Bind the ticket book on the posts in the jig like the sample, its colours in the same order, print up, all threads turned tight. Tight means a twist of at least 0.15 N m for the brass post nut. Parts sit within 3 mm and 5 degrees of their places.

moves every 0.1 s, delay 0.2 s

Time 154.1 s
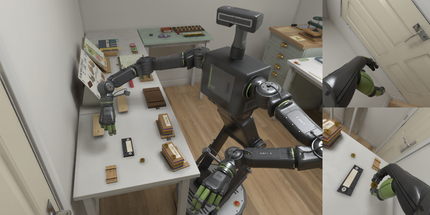C537 R443703478500600501516500401016t516529625i524559625m506560625r490542558l478541552e482653560 L534687364457575449549567556060t515491625i524416626m507416625r491459566l479461560e639644386

R524500500500474500500
R523500500500474500500
R523500501500473500500
R524500501500473500500
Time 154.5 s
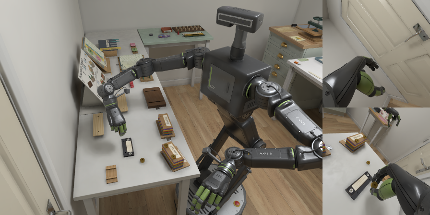C537 R454703477500600500554500416016t516529625i524559625m506560625r490542558l478541552e482653556 L534687364457575449549567556060t515491625i524416626m507416625r491459566l479461560e639645386

R524500501500473499500
R524499501501474499500
R523499501501474500500t500509498i500496499m500495498e502497482
R524500500500473500500e502496482
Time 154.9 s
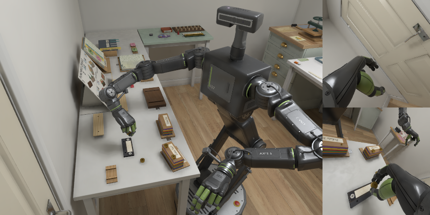C537 R464704477500600500583500444016t516529625i524559625m506560625r490542558l478541552e483654549 L534687364457575449549567556060t515491625i524416626m507416625r491459566l479461560e639645386

R524500500500473500500
R524500501500473500500
R524499501500473499500
R524500501500474499500
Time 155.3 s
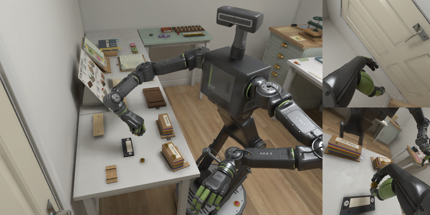C537 R474704476500600500598500480016t516529625i525559625m507560625r490542558l478541552e483653542 L534687364457575449549567556060t515491625i524416626m507416625r491459566l479461560e639644386

R523500501500474500500e503495485
R523500501500473500500e502488483
R524499501500473500500e502485484
R524499501500474500500e502482483
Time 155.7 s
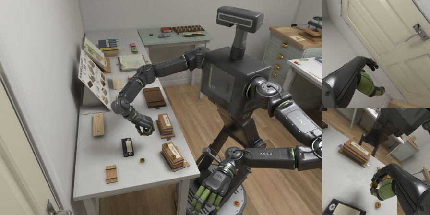C537 R484704476500600500598500521016t516529625i525559625m507560625r490542558l478541552e485653536 L534687364457575449549567556060t515491625i524416626m507416625r491459566l479461560e639645386

R523500501500474500500e504483482
R523500501500474499500e505482482
R524499501500474499500e506487481
R523501502501475500500e507497483
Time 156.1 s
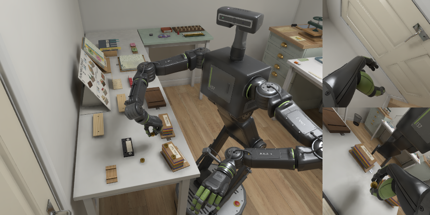C537 R496704475500600500579500562016t516529625i525559626m507560625r490542558l478541552e486643528 L534687364457574449549567556060t515491625i524416626m507416625r491459566l479461560e639644386

R519499501500478500500e506497486
R514500501500484499500e505500489
R508499501500492500500
hold
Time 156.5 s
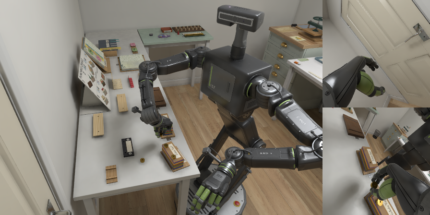C537 R504705475500600500555500583016t516529625i525559625m507560625r490542558l478541552e488642524 L534687364457575449549567556060t515491625i524416626m507416625r491459566l479461560e639644386

R500500502500500500500
hold
B500500499
B498498491
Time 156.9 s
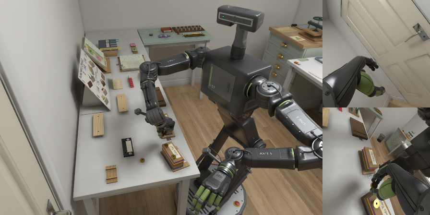C537 R506705475500600501549499587016t516529625i525559625m507560625r490542558l478541552e488642522 L534687364457575449549567556060t515491625i524416626m507416625r491459566l479461560e639644386

B493494475
B488490457
B485488444
B483486437
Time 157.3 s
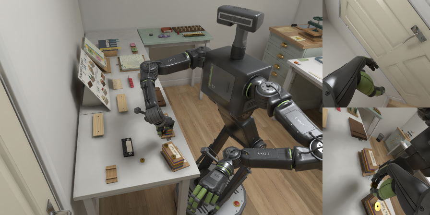C537 R505705478500600501551499586016t516529625i525559625m507560625r490542558l478541552e489642527 L530688367455575451551566555060t515491625i524416626m507416625r491459566l479461560e635644387

B482486434
B483486437
B485488446
B489491459
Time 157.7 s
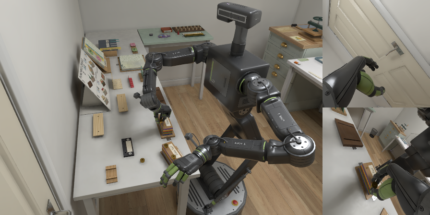C537 R503705506500600500566499575016t516529625i525559625m507560625r490542558l478541552e497642556 L508687392447575460560567544060t515491625i524416626m507416625r491459566l479461560e615644390

B493495476
hold
hold
hold
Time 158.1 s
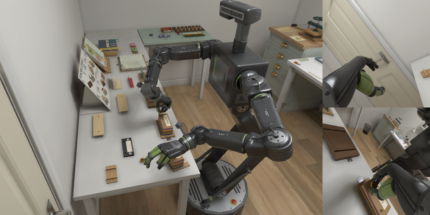C537 R506705524500600500575500566016t516529625i525559625m507560625r490542558l478541552e505642574 L495687410442574467565567536060t515491625i524416626m507416625r491459566l479461560e601644395

Rt501509498i499497499m499494498
hold
hold
hold
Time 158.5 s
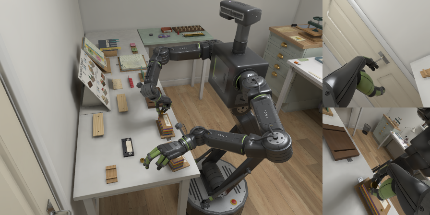C537 R505705523501600501575499566016t516529625i525559626m506560625r490542558l478541552e505642573 L495688409442575467565566537060t515491625i524416626m507416625r491459566l479461560e601644395

hold
hold
R499494498e500493494
R497490496e500484490
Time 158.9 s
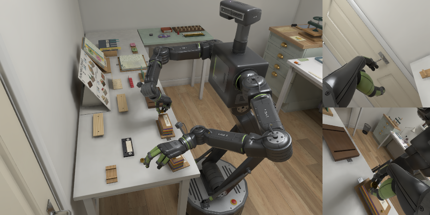C537 R505705523500600501575499566016t516529625i524559626m506559625r490542558l478541552e505642574 L495687410442575467565567537060t515491625i524416626m507416625r491459566l479461560e601644395

R498491498
R500495500
hold
hold
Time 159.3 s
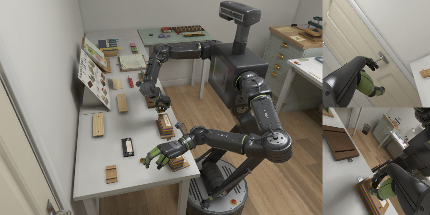C537 R504702522500600501575499566016t516529625i524559626m506559625r490542558l478541552e505638572 L495687409442575467565567537060t515491625i524416626m507416625r491459566l479461560e602645395

hold
hold
R501506500
R500511500
R500512501
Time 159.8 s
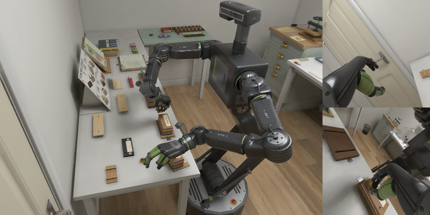C537 R504702522500600500575499566016t516529625i524559626m506559625r490542558l478541552e505638572 L495687409442575467565567537060t515491625i524416626m507416625r491459566l479461560e601645395

R500509501t499509497m500495498
R501506501
R501504501
R501503501
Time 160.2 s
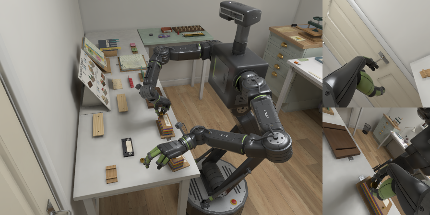C537 R504707521500600501575499566016t516529625i524559626m506559625r490542558l478541552e505641571 L495687409442575467565567537060t515491625i524416626m507416625r491459566l479461560e602645395

R501503501
R501502501
R501502501
R501502502
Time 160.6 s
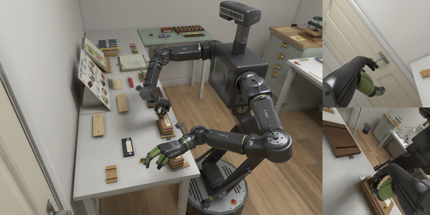C537 R504709521500600501575499566016t516529624i524559626m506559626r490542558l478541552e505642571 L495687409442575467565567537060t515491625i524416626m507416625r491459566l479461560e602645395

R501501502
hold
hold
hold
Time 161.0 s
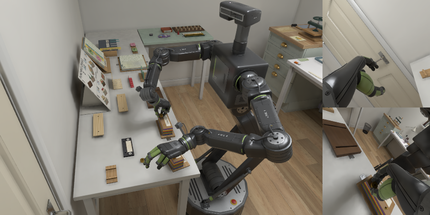C537 R504710521500600501575499566016t516529624i524559625m506559625r490542558l478541552e505643571 L495687409442575467565567537060t515491625i524416626m507416625r491459566l479461560e602645395

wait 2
L502500515500503500500m500501500l500500499
L504502529500507500500t500495500i500503500m500503500r500500498l500500498
L506504543500510500500t500491500i500510500m500505500r499500500l501500500e492502501
L507506551500512500500t500490500i500511500m500511500
L507506556504515498500t500490500i500512500m500512500r500500501l500500501
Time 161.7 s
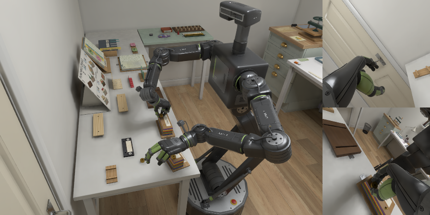C537 R504710522500600501575499566016t516529624i524559625m506559625r490542558l478541552e505643571 L496688417440575471567567532056t515488625i524417626m507417625r490459565l478461559e601645395

R501500501 L508506555509516496500t500489500i500510500m500512500
Rt499507499m500496498l501500501 L508504550513517494500t500490500m500506500
Rr500500501 L507505547515517491500t500492500i500507500m500510500
L507504544517517489500t500494500i500507500m500506500
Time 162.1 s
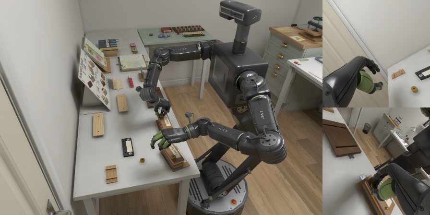C537 R504710522500600501575499566016t515529624i524559625m506559625r490542558l478541552e505642570 L500692444440580495577560522026t515473625i524433626m507432626r490460566l478461560e597647396

Ri499498500r500500501l500500501 L506504542517516489500t500494499i500507499m500506499e496494499
L507504541517516488500t500494499i500507499m500506499e492492500
L507505542516516488500t500495500i500506500m500505500
L507505542516516487500t500496500m500504500
